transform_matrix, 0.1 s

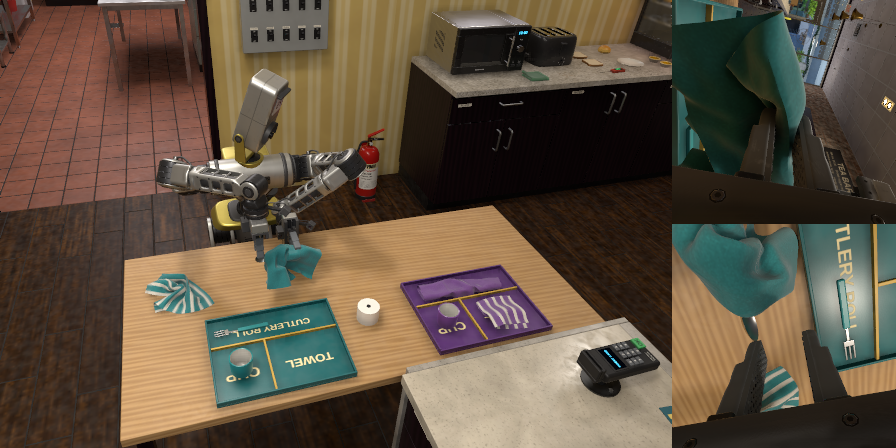R 501 -52 207, 8 0 -100, 100 0 8, 31. L 457 74 152, 100 0 -3, 3 0 100, 15. Base. Camera 1707 -229 1178, -77 26 -58, 29 95 4
right matrix: 0.000 0.997 0.076 0.501 1.000 0.000 0.005 -0.052 0.005 0.076 -0.997 0.207; gripper: 0.031
left matrix: -0.002 0.033 0.999 0.457 1.000 0.001 0.002 0.074 -0.001 0.999 -0.033 0.152; gripper: 0.015
base: 0.000 0.000 0.000

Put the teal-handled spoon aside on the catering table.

right matrix: 0.001 1.000 0.018 0.479 1.000 -0.001 0.003 -0.039 0.003 0.018 -1.000 0.215; gripper: 0.036
left gripper: 0.009
